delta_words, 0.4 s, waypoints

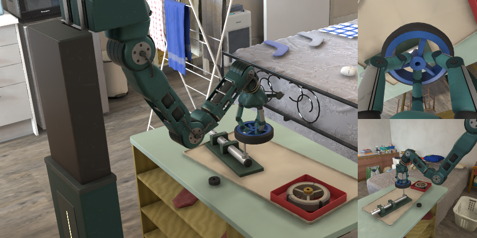R 199 835 1749, 1 100 0, -56 0 -83, 25, tips 0 -20 152, 18 11 152, -18 10 152. Base. Camera 998, -3 41 91, 100 7 0

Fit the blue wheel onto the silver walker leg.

R left 32 down 9 away 7 ccw 3 close 15t500520490i474485484m525486484 B500500500
